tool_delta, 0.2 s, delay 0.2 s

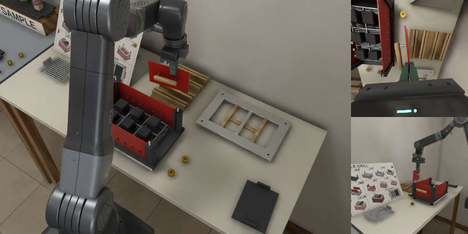R 9 787 833, 1 100 1, 38 -1 92, 3. Base. Camera 984, 1 78 63, 100 -2 0

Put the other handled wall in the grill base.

R481432443496498439497 B500500500
